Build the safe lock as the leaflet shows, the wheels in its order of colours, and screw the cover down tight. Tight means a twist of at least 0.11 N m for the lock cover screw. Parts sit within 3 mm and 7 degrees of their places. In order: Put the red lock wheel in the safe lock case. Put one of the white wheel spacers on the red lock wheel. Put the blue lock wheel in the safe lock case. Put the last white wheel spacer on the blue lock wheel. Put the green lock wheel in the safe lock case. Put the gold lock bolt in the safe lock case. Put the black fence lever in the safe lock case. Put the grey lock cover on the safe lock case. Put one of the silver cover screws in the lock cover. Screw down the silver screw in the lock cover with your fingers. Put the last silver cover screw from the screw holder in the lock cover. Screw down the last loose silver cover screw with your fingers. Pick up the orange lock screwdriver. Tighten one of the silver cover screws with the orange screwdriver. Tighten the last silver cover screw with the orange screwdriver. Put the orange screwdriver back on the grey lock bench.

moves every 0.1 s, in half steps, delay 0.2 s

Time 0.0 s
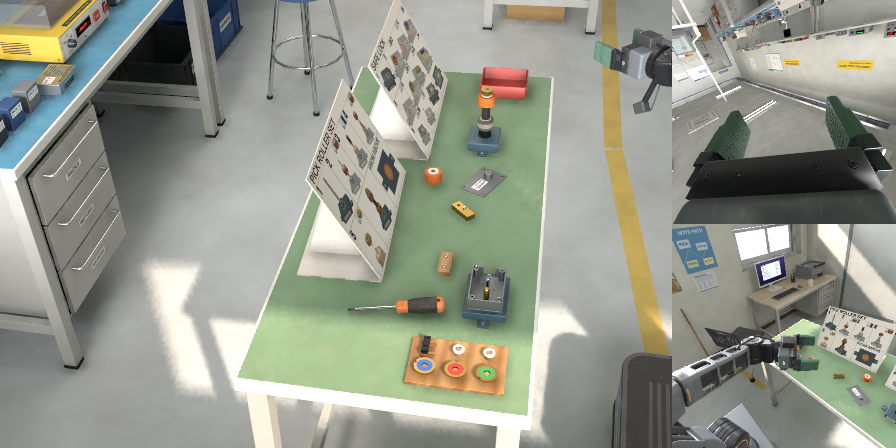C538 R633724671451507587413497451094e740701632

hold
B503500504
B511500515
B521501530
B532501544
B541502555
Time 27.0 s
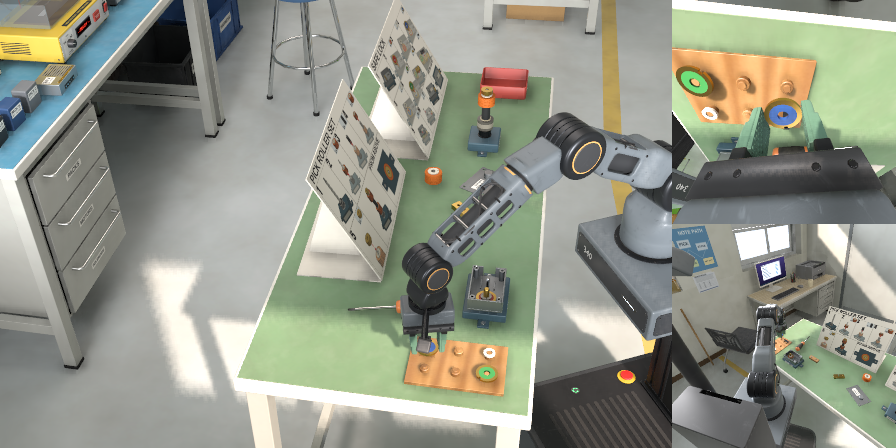C538 R528819558500600500400500497041e595730592

R562500577501514499500
R563500580501514499500
R564498578501514499500
R564500575501514499500
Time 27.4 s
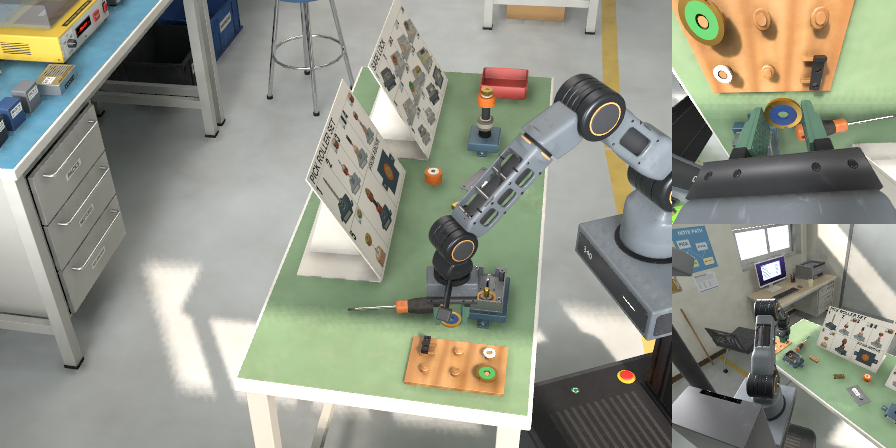C538 R541817574499600500400500507041e603717600

R561502575500514500500
R555504570500514500500
R542510549501510499500
R525514529
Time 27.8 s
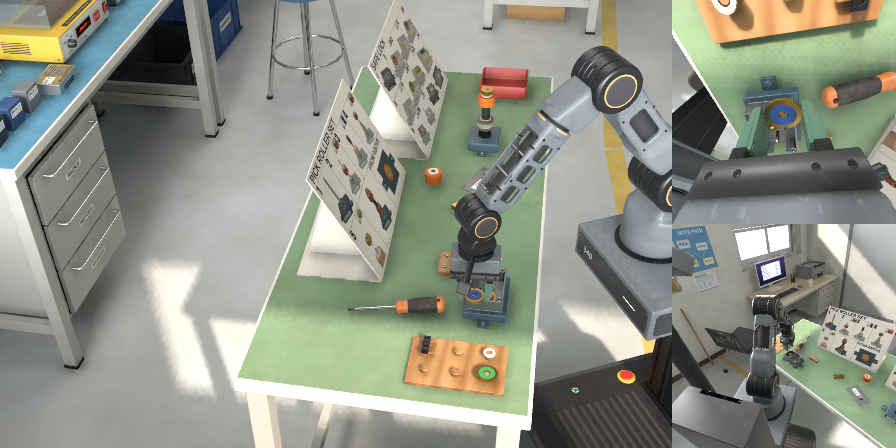C538 R556817592499600499402499519041e614707610

R509510514
R503504506500500500500
hold
R499500499
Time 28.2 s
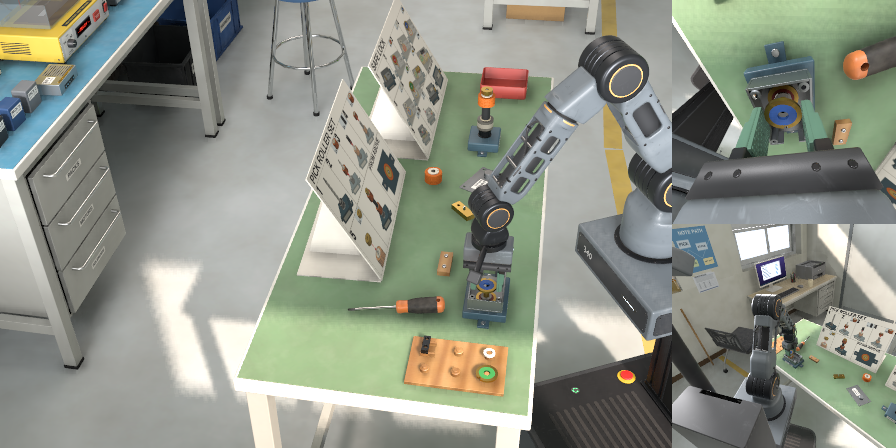C538 R561820598500600500402500522041e614706612

hold
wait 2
R500506500
R501514501
R501518501
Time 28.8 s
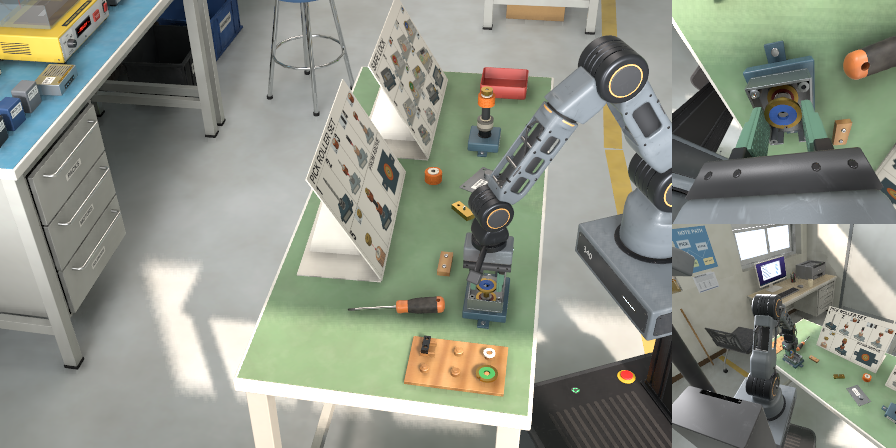C538 R561820598500600500403500522041e614706612

R501518501
R500520500
R500522500
R500516500
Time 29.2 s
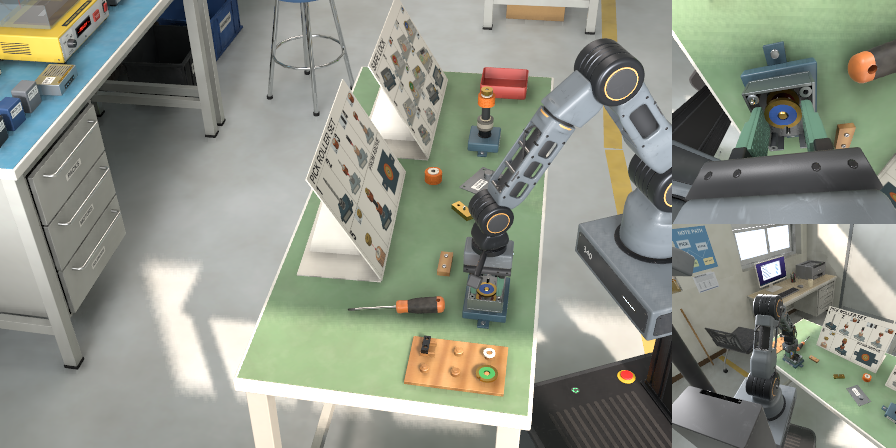C538 R561823598500600500403500522041e612708611

hold
hold
R500500500500500500514
R500500500500500500504
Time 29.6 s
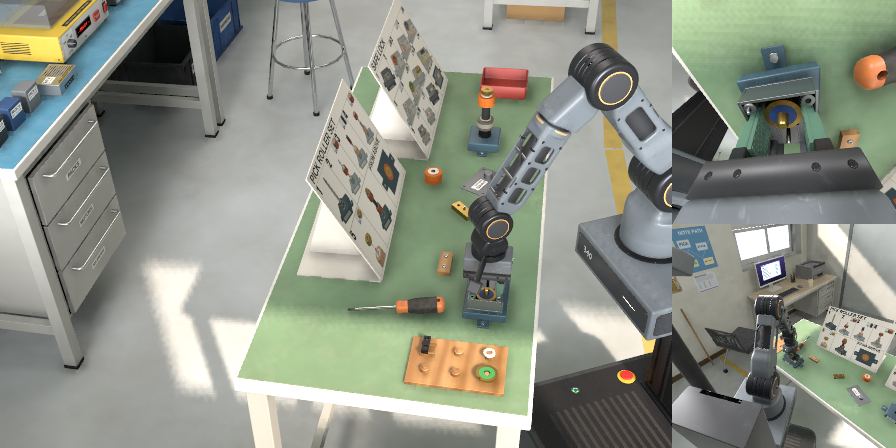C538 R561826598500600500403500522041e610709610

hold
hold
hold
hold
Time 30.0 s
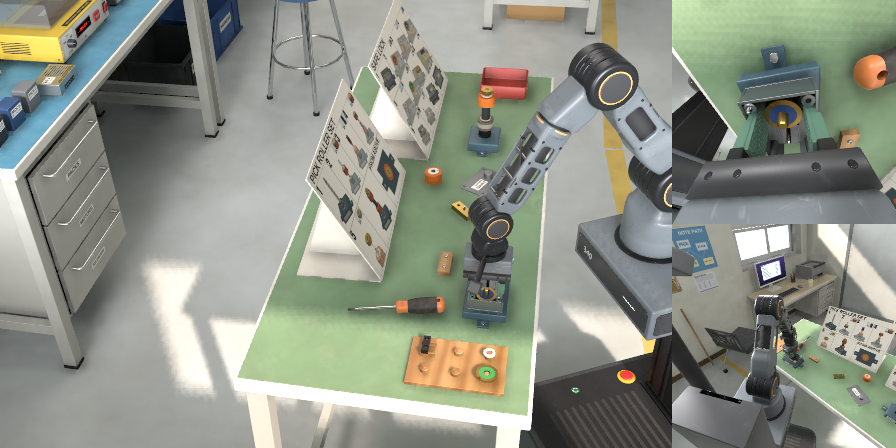C538 R561826598500600500403500522045e610709610

hold
R500488500
R500474500
R500466500
R498468496500500500503
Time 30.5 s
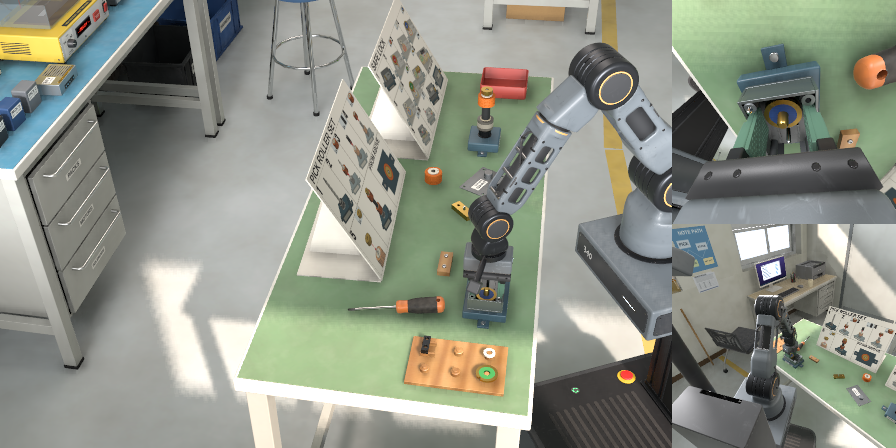C538 R561826598500600500403500522045e611709611

R496472472500494500497
R495478446500488500493
R491488421500482500500
R489496403500478500485
